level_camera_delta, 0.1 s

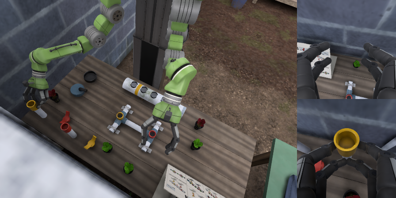R -534 856 422, -19 68 -71, -97 0 25, 35, tips 18 -25 147, 18 27 147, -18 6 141, -18 -6 141. L 74 577 149, -26 62 -74, -94 0 33, 66, tips 18 41 147, 18 -41 147, -18 -41 146, -18 41 147. Base. Camera 1825, 7 87 49, 100 -8 0

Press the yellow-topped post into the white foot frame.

R553483497500486500485t500519493i500473491m500494497r500506497 L500500500500500500501t500500500i500500500m500499500r500500500 B500500500
